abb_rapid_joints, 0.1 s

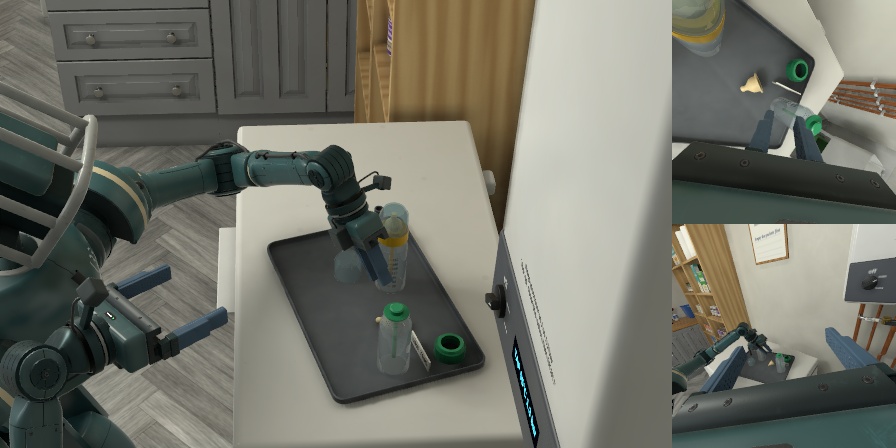R joints 76 48 -10 133 -91 71 24, 344 -121 492, 59 81 -7, 81 -58 12, 110. L joints 45 60 -24 110 71 -91 -102, 503 325 154, 46 -19 -87, 60 -65 46, 29. Torso joints 367. Base. Camera 731 -1029 1443, -17 74 -65, 97 23 1
T_ROB_R: MoveAbsJ [75.9,48.4,-10.3,132.9,-90.8,70.9,23.9], vmax, fine, tool0;
T_ROB_R: g_MoveTo 110.0;
T_ROB_L: MoveAbsJ [44.8,59.9,-23.5,109.7,71.0,-90.5,-102.3], vmax, fine, tool0;
T_ROB_L: g_MoveTo 28.6;
Set_torso [367.2];
Set_base [0.0,0.0,0.0];

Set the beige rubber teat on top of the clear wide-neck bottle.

T_ROB_L: MoveAbsJ [38.8,61.6,-19.0,110.3,73.0,-86.2,-91.2], vmax, fine, tool0;
T_ROB_L: g_MoveTo 30.0;
Set_base [-0.1,-0.3,0.0];
